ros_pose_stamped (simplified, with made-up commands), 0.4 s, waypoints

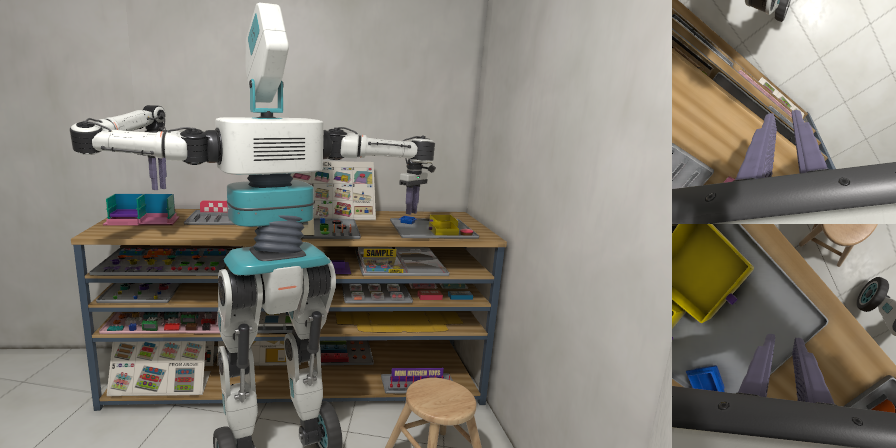R 194 -678 105, 0 0 -100, -27 96 0, 24. L 350 331 240, 0 0 -100, -48 88 0, 22. Base. Camera -1474 453 565, 88 -41 -26, -41 -91 2
right_pose: {position: {x: 0.1941, y: -0.6779, z: 0.1051}, orientation: {x: -0.135, y: 0.991, z: 0.002, w: 0.002}}
right_gripper: {position: 0.0244}
left_pose: {position: {x: 0.3501, y: 0.3313, z: 0.2399}, orientation: {x: -0.249, y: 0.969, z: 0.002, w: 0.001}}
left_gripper: {position: 0.0219}
base: {forward: 0.0000, left: 0.0000, turn_left: 0.000}

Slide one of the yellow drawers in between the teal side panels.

right_pose: {position: {x: 0.1641, y: -0.7423, z: 0.0799}, orientation: {x: 0.085, y: 0.996, z: -0.002, w: 0.004}}
left_pose: {position: {x: 0.3501, y: 0.3313, z: 0.2398}, orientation: {x: -0.249, y: 0.969, z: 0.001, w: 0.001}}
